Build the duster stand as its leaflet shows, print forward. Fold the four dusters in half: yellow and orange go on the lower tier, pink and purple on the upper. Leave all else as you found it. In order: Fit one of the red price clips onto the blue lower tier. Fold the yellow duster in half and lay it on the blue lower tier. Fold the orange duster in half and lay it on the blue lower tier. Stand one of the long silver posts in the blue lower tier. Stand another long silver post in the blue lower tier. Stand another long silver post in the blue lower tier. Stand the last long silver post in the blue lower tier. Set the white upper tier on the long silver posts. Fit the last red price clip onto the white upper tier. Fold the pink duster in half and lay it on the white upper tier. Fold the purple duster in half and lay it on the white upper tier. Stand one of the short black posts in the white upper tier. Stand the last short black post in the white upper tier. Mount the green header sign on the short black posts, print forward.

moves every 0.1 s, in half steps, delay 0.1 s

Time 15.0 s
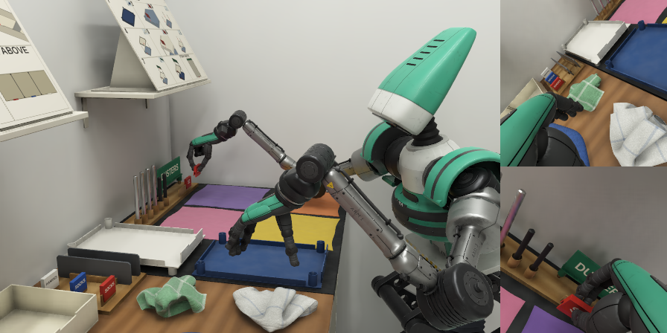C514 R455604667480598505405479523004t515536624i524555625m507555625r490543556l478542551e554612653 L507595472500600500584500446096t515512623i521394624m504394625r487393622l472396602e586604444

R545486446
R546488442
R549490439
R547492440
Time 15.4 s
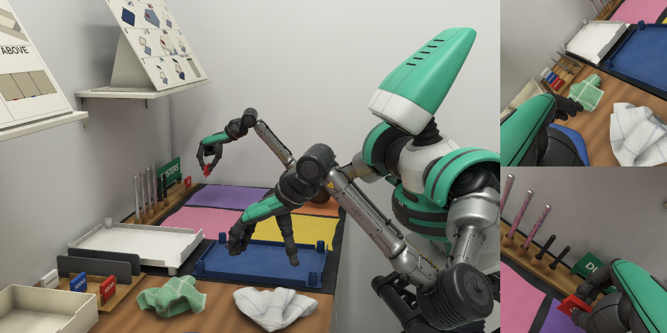C514 R465602656480598505405479523004t515536624i524555625m507555625r490543556l478542551e558617653 L507595472500600500584500446096t515512623i521394624m504394625r487393622l472396602e586604444

R542496443
R536498450
R530498456
R522508464
